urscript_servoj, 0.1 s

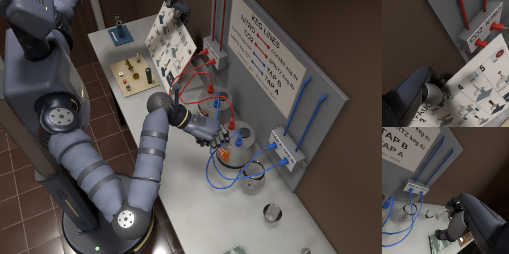R joints 67 66 -53 134 38 -103 73, 496 -324 1298, 23 -19 -95, 87 -39 29, 41, tips 15 8 124, 15 85 125, 6 44 74, -10 40 67, -21 39 60. L joints 101 65 -119 79 94 -45 10, 590 456 1130, -16 0 -99, -99 7 16, 0, tips 15 -39 124, 20 -53 125, 3 -51 125, -13 -50 121, -27 -57 109. Torso joints 905. Base. Camera 276 -844 2180, 15 55 -82, 96 -27 0
servoj([1.1707, 1.1508, -0.9246, 2.3334, 0.6655, -1.8058, 1.2655]) # right
rq_move(145) # right
set_thumb([0.015, 0.008, 0.124]) # right
set_index([0.015, 0.085, 0.125]) # right
set_middle([0.006, 0.044, 0.074]) # right
set_ring([-0.010, 0.040, 0.067]) # right
set_little([-0.021, 0.039, 0.060]) # right
servoj([1.7699, 1.1400, -2.0684, 1.3844, 1.6355, -0.7917, 0.1776]) # left
rq_move(255) # left
set_thumb([0.015, -0.039, 0.124]) # left
set_index([0.020, -0.053, 0.125]) # left
set_middle([0.003, -0.051, 0.125]) # left
set_ring([-0.013, -0.050, 0.121]) # left
set_little([-0.027, -0.057, 0.109]) # left
set_torso([0.905])
set_base([0.000, 0.000, 0.0000])

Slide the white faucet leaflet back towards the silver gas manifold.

servoj([1.1700, 1.1521, -0.9244, 2.3322, 0.6656, -1.8035, 1.2648]) # right
rq_move(146) # right
set_middle([0.006, 0.043, 0.075]) # right
servoj([1.7736, 1.1463, -2.0690, 1.4219, 1.6130, -0.7915, 0.1996]) # left
set_thumb([0.017, -0.059, 0.116]) # left
set_index([0.020, -0.043, 0.120]) # left
set_middle([0.004, -0.044, 0.121]) # left
set_ring([-0.012, -0.046, 0.119]) # left
set_little([-0.027, -0.058, 0.109]) # left
